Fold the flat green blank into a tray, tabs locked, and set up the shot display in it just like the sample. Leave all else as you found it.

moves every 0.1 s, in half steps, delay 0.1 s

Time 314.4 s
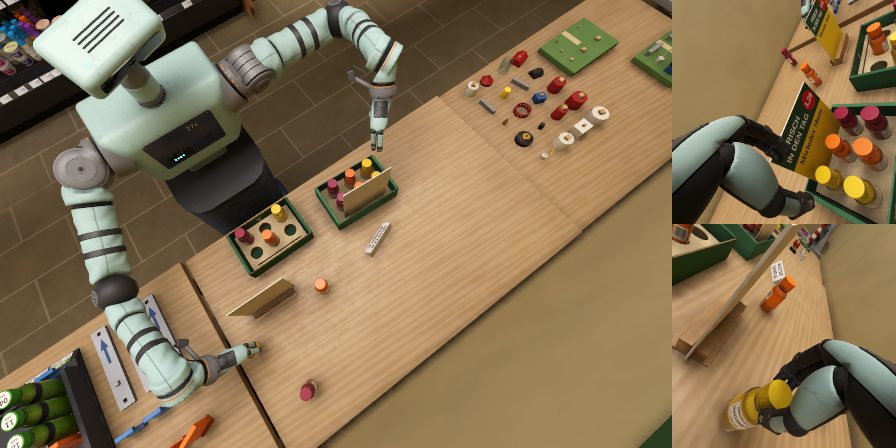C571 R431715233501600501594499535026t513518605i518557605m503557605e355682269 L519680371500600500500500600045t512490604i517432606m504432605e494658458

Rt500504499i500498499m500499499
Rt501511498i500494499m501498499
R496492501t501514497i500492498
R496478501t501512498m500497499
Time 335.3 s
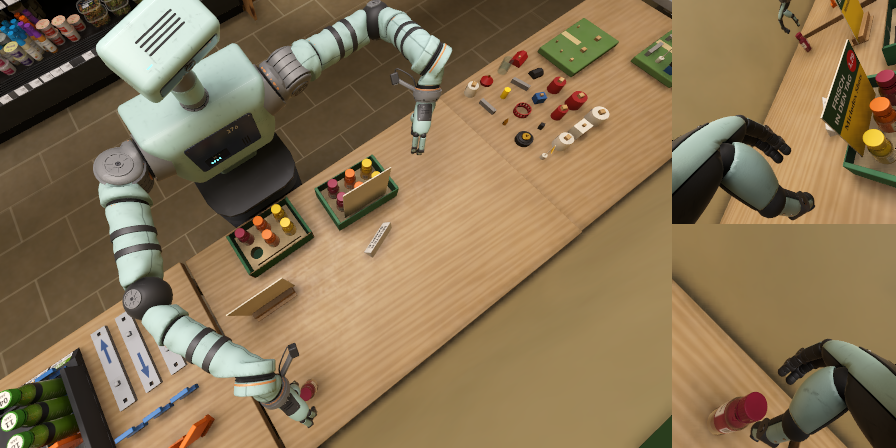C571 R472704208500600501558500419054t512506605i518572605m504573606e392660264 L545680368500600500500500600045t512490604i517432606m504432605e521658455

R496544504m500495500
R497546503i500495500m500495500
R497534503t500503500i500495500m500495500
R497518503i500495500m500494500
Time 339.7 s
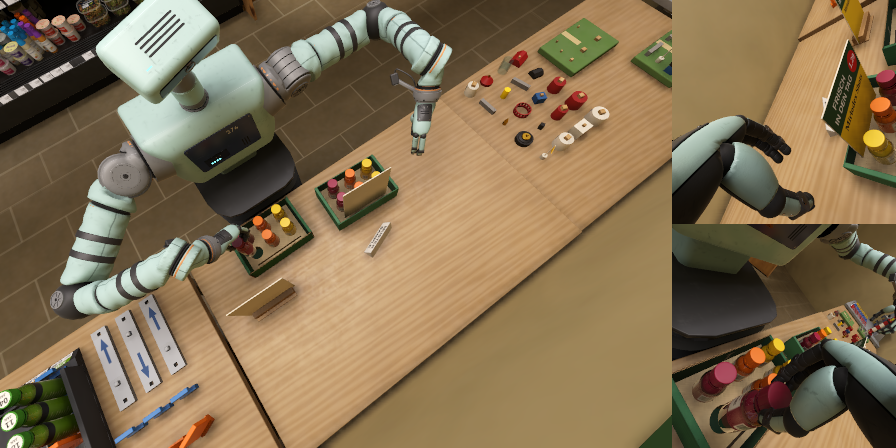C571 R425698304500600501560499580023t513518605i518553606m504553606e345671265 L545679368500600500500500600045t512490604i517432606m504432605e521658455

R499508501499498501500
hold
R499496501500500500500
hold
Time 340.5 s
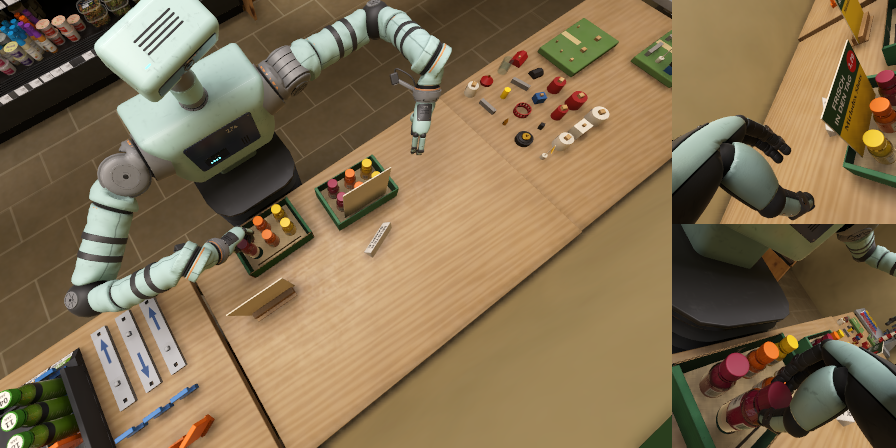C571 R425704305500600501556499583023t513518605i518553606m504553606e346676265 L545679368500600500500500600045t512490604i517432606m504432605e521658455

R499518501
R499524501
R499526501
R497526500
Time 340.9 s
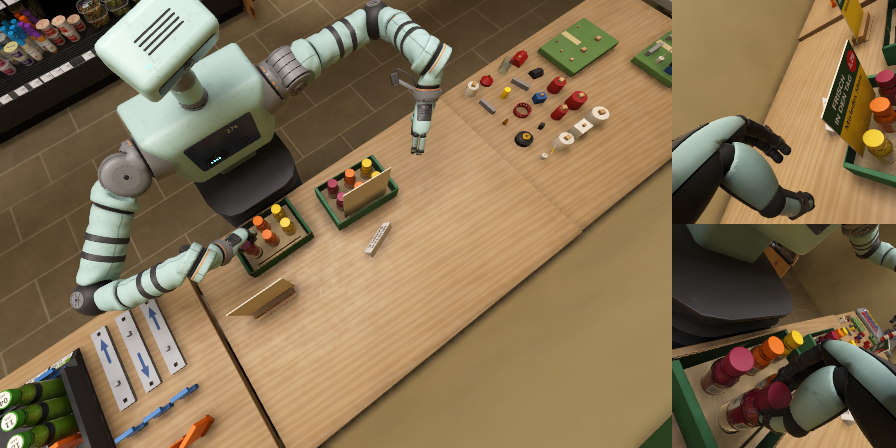C571 R426708305500600501556499583023t513518605i518553606m504553606e346679266 L545679368500600500500500600045t512490604i517432606m504432605e521658455

R497520500
R496512501
R499506501
R499500501
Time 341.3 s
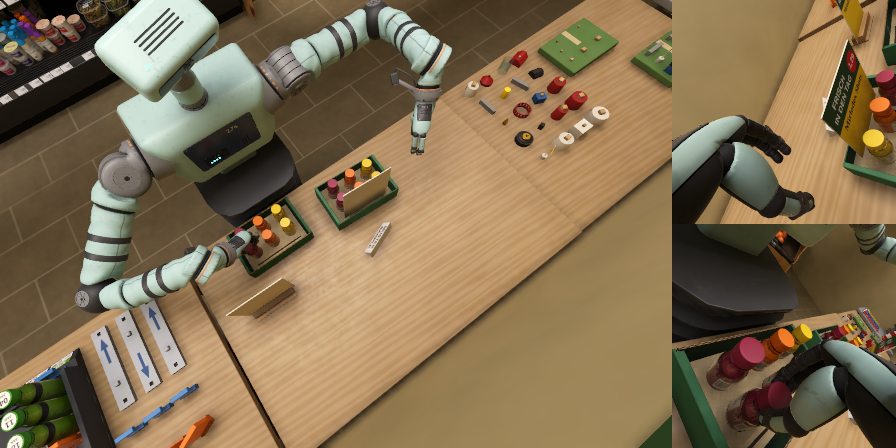C571 R426713305500600501556499583023t513518605i518553606m504553606e345682268 L545680368500600500500500600045t512490604i517432606m504432605e521658455

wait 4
R497496500
hold
R500496500
hold
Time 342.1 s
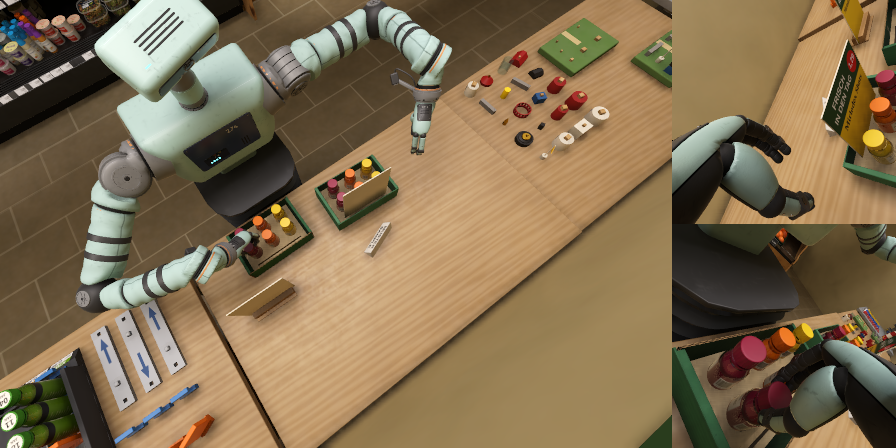C571 R426714305500600501556499583023t513518605i518553606m504553606e345682268 L545679368500600500500500600045t512490604i517432606m504432605e521658455

hold
hold
R496496501t501509498i499494498m500496498
R496494501t499500500i500499500m500499500
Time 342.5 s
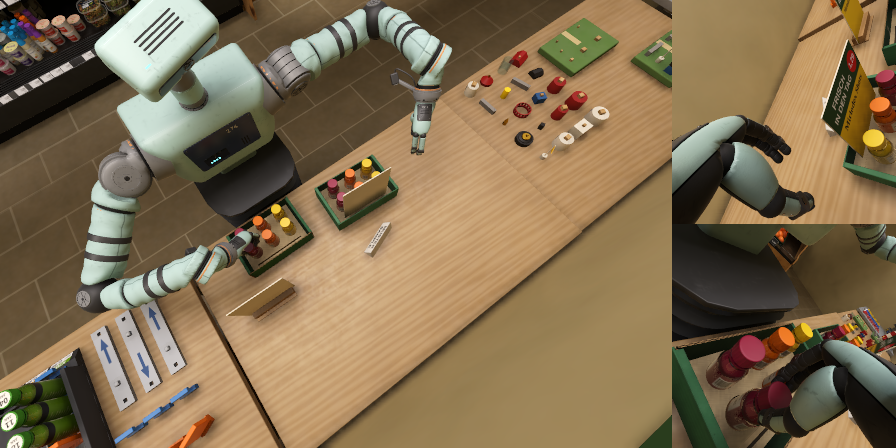C571 R426714305500600501556499583023t513518605i518553606m504553606e346682268 L545680368500600500500500600045t512490604i517432606m504432605e521658455

Rt500499500i500501500m500501500
R499494501t500499500i500502500m500502500
R497482500t500499500i500503500m500503500
R497464500500502500500t500498500i500503500m500503500
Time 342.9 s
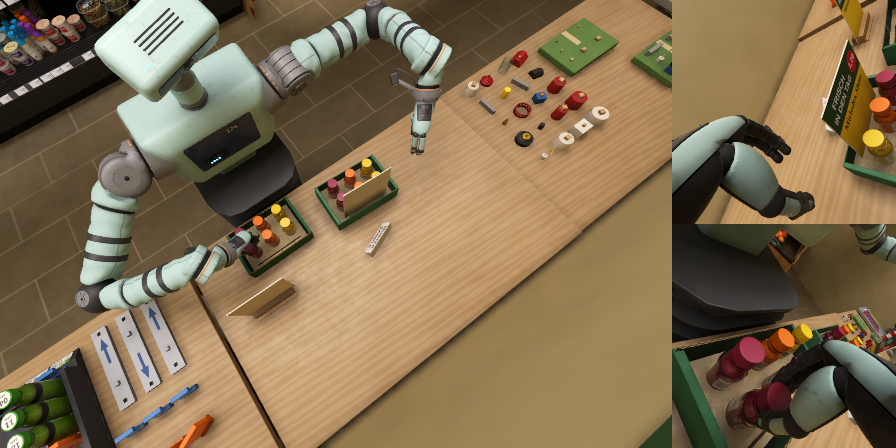C571 R426713305500600501556499583027t512515605i518555606m504554606e346682268 L545679368500600500500500600045t512490604i517432606m504432605e521658455

R497434500500510500500t500495500i500509500m500510500
R499408499500520500500t500497500i500507500m500508500
R501410496500536500500t500500499m500506499e493440487
R504422490500550500500t500503500
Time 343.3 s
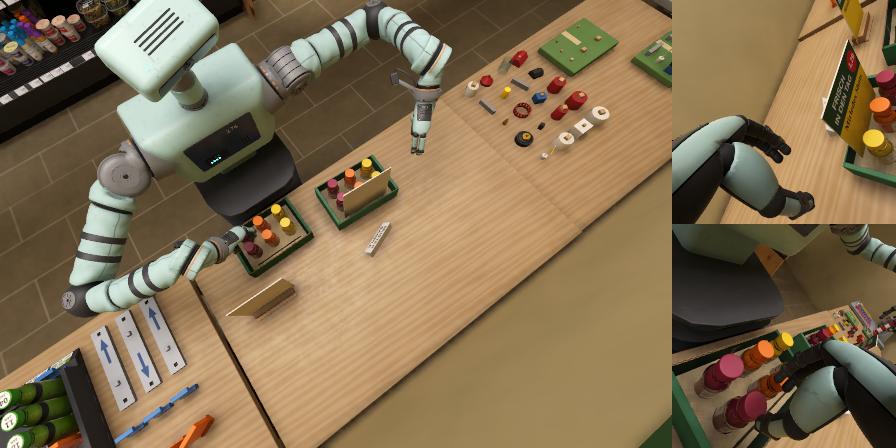C571 R426700305500600500562500578038t512512605i518562606m504562606e346672265 L545679368500600500500500600045t512490604i517432606m504432605e521658455

R513436476501556499500i499500500
R523448463501556499500
R530458453500558500500
R533466448500558500500
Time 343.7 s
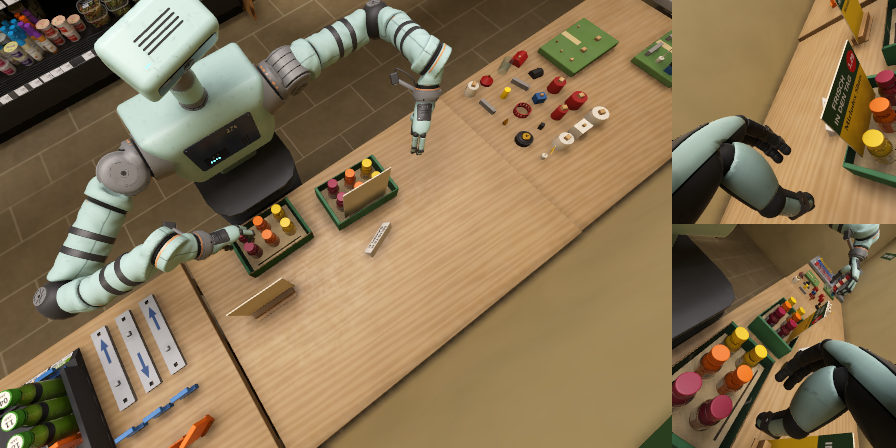C571 R429686300500600500588500547037t512515605i518563606m504564605e343660263 L545679368500600500500500600045t512490604i517432606m504432605e521658455

R534474443501556499500m500499500
R535482442500556500500
R534490441500558500500
R534494441499558499500
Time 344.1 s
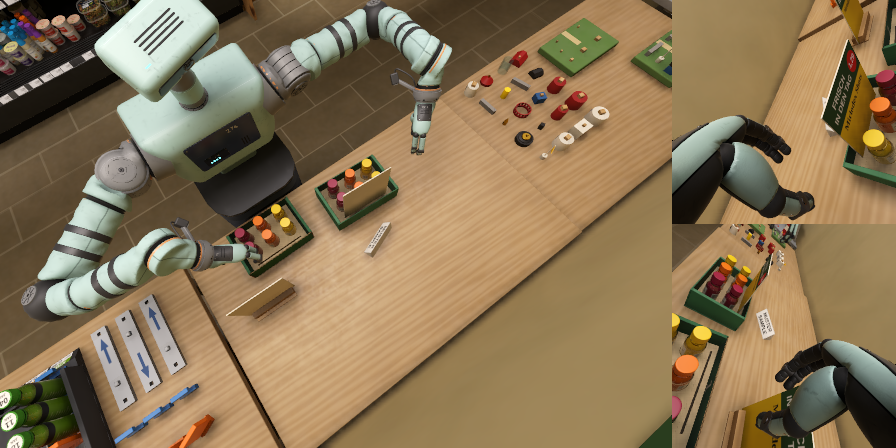C571 R437680287500600501600500506036t512515605i517563606m504564605e346653262 L545679368500600500500500600045t512490604i517432606m504432605e521658455

R534496441499556499500e537496492
R535498439497556500500
R537500441497558500500
R535500442500558500500
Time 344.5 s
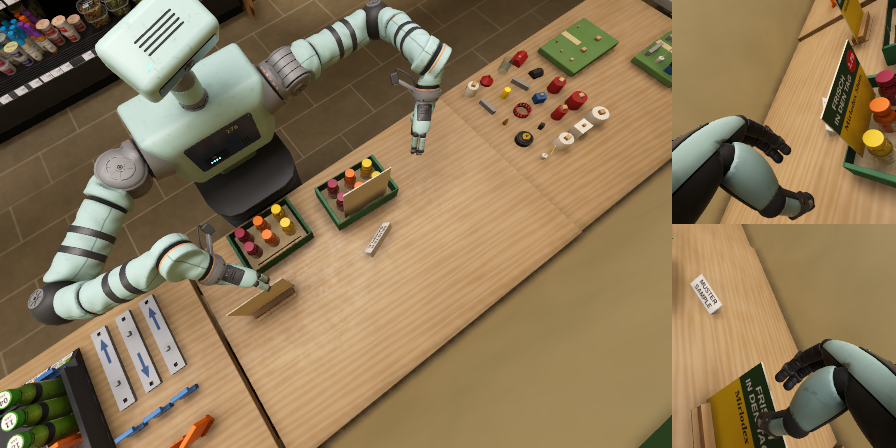C571 R445680274500600501593500463036t512515605i517563606m504563605e354651260 L545680368500600500500500600045t512490604i517432606m504432605e521658455

R534502441500556500500
R533502442497554500500
R527500453497546500500
R518500468499532501500
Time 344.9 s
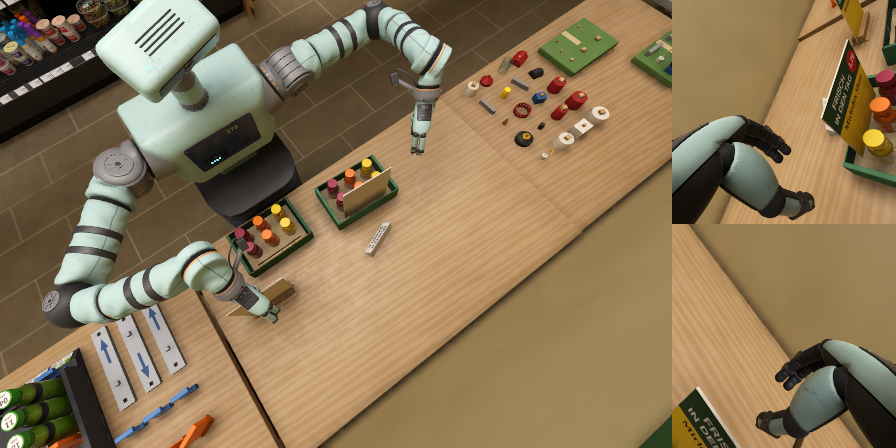C571 R453680260501600501569500427036t512515605i517563606m504563605e365647259 L545679368500600500500500600045t512490604i517432606m504432605e521658455

R509500483499516501500
hold
R494498500499502499500
hold
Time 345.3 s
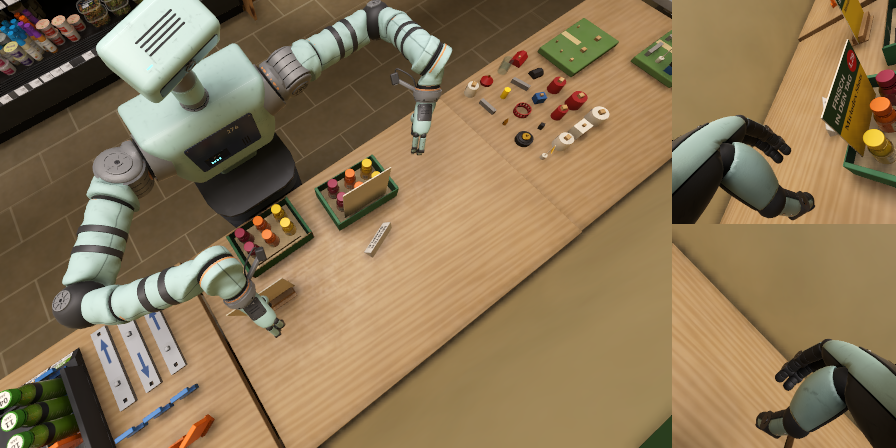C571 R457680256500600501557501418036t512515605i517563606m504563605e370646259 L545680368500600500500500600045t512490604i517432606m504432605e521658455

hold
B499500500
B491497500
B477492500
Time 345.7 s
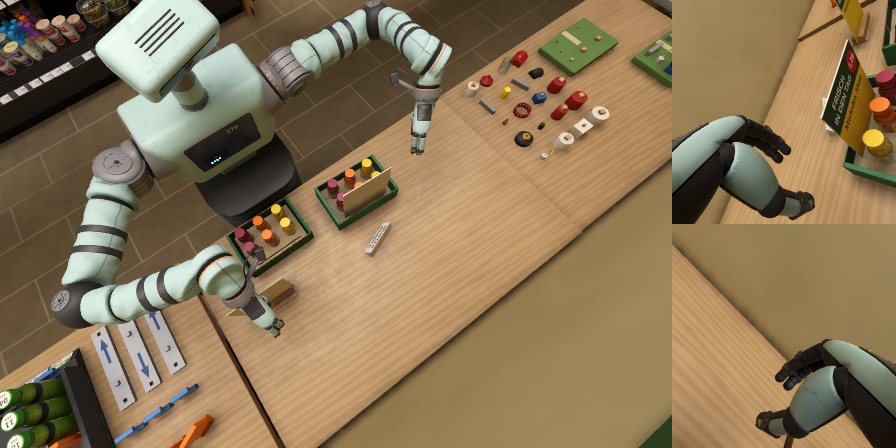C571 R456680256501600500556500417036t512515605i517563606m504563605e369646259 L545680368500600500500500600045t512490604i517432606m504432605e521658455

B466488500
B462487501
B468490501
B483495500
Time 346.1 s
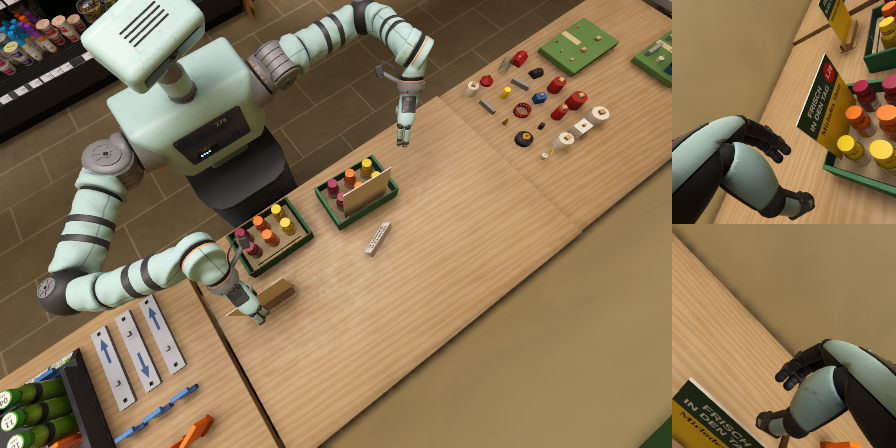C571 R445680264501600500556500417036t512515605i517563606m504563605e358646267 L534679377500600500500500600045t512490604i517432606m504432605e509659464

hold
hold
hold
hold
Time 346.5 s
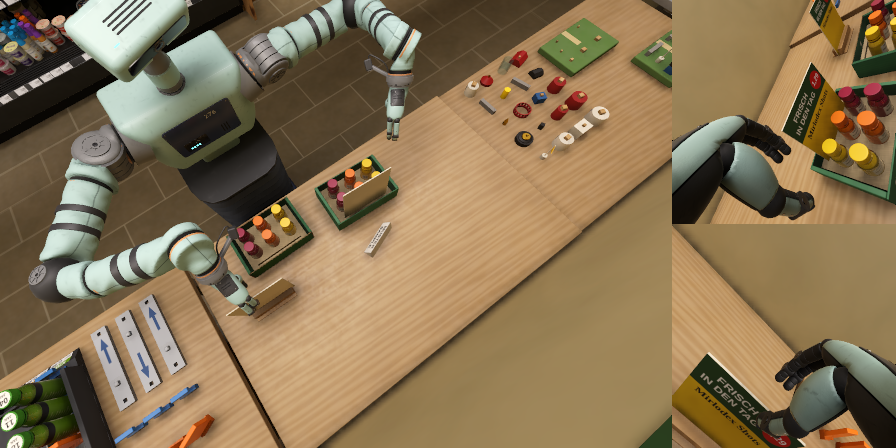C571 R442681266500600501556500417036t512515605i517563606m504563605e355646270 L531680379500600500500500600045t512490604i517432606m504432605e506658465

hold
hold
R499498501
hold
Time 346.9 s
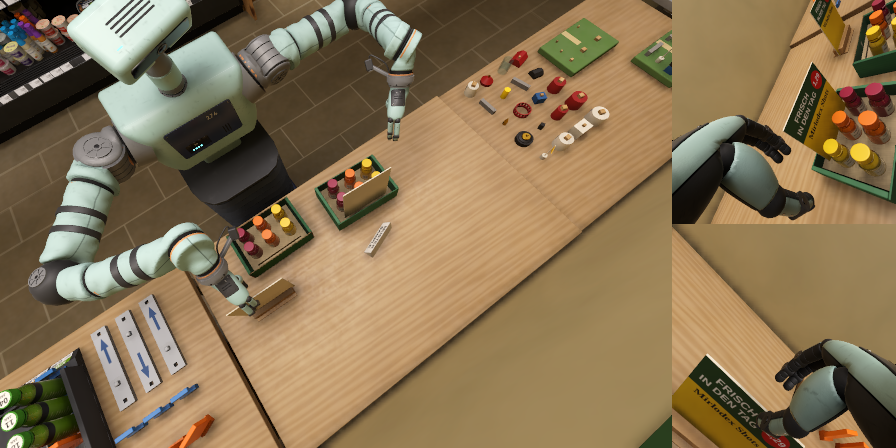C571 R441680267501600500556500417036t512515605i517563606m504563605e355646270 L530679379500600500500500600045t512490604i517432606m504432605e506658466

hold
R497530500t500502500i500497500m500499500
R493558504t500506500i500494500m500495500
R493556504i500493500
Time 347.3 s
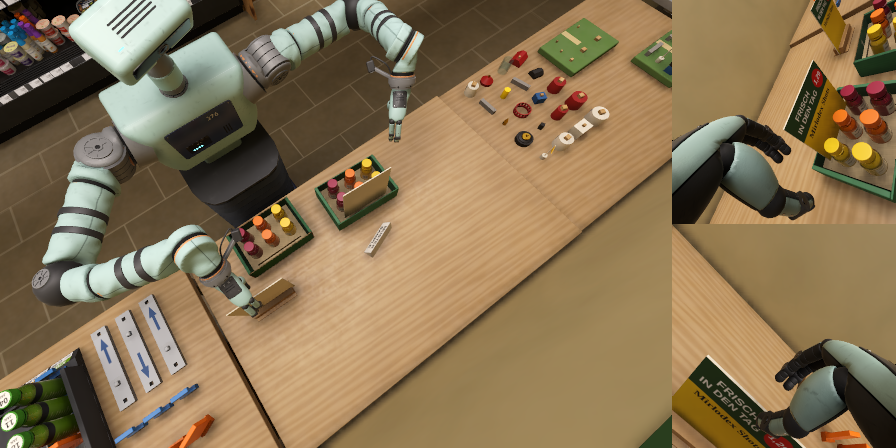C571 R442683266500600500556500417035t512515605i517563606m504563605e355648270 L531680379500600500500500600045t512490604i517432606m504432605e506658466

R496538501t500506500i500493500m500495500
R499520499t500505500i500493500m500495500
R499508499t500505500i500493500m500495500
Rt500505499i500493499m500495500
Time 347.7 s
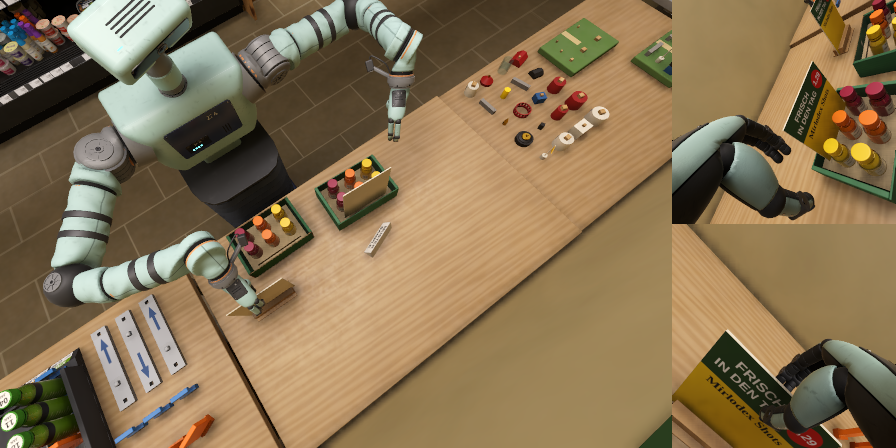C571 R442693266500600500556500417022t513522605i517554606m504557605e355653270 L531680379500600500500500600045t512490604i517432606m504432605e506658466

R497496503t500505499i500493499m500495500
Rt500505500i500494500m500495500
Ri500495500m500495500
Rt500503500i500495500m500495500
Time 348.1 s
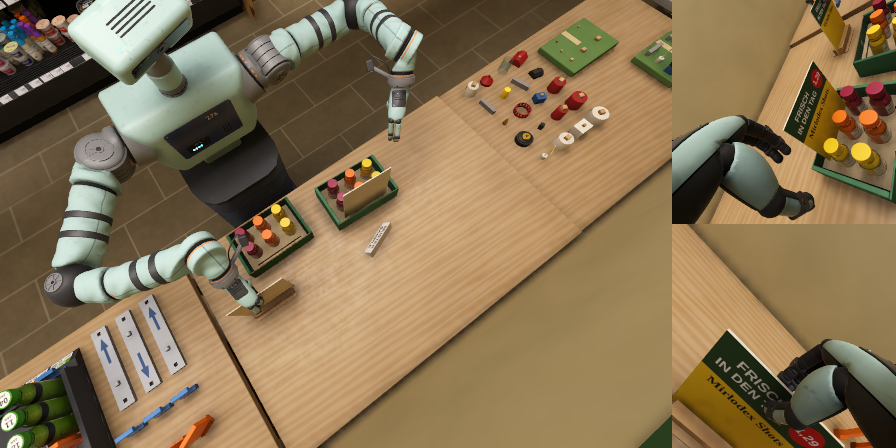C571 R442693267500600500556500417009t513527604i517546605m504551605e355653270 L531679379500600500500500600045t512490604i517432606m504432605e506658466

Rt500505500m500495500
Rt500505500m500495500
Rt500501500m500499500
R497492500t501505498i500494498m500500499
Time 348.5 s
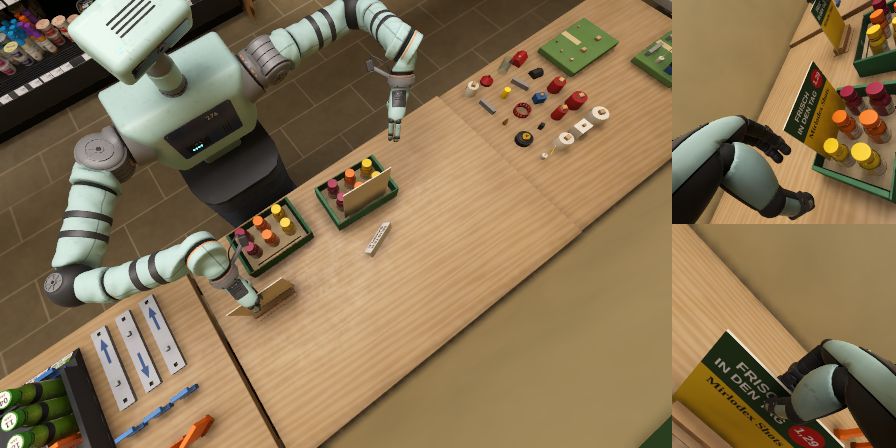C571 R442693267500600500556500417001t513531605i518543606m504545605e355653270 L531680379500600500500500600045t512490604i517432606m504432605e506658466

R497480500t501510496i499491496m500498498
R497436500t501514495i499490496m500497498
R496392504t501513495
R497376520i499489496m500497499
